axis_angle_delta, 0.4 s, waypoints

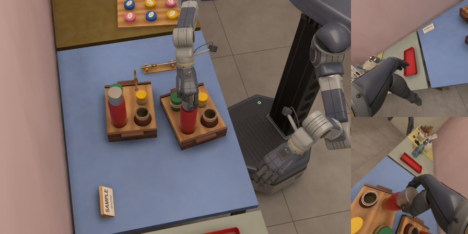R 567 82 242, 3 2 -100, 34 94 3, 46, tips 18 15 124, 24 75 125, 6 77 125, -10 43 56, -22 42 51. L 484 462 262, 0 0 -100, -100 0 0, 96, tips 15 12 123, 21 -106 124, 4 -106 125, -13 -107 122, -28 -104 102. Base. Camera 1120 920 1657, -28 -47 -84, -87 49 1

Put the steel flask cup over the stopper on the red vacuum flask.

right position: 0.2 0.0 -1.1; rotation: 0.95 0.30 -0.06 0.2; gripper: 3.1; thumb: 0.1 3.4 -0.9; index: -0.2 -1.6 -0.4; middle: 0.0 -1.7 -0.5; ring: 0.0 0.0 0.0; little: 0.1 0.0 0.1
left position: 0.2 0.0 -0.1; rotation: 0.12 0.99 -0.08 0.1
base: 0.0 0.0 0.0
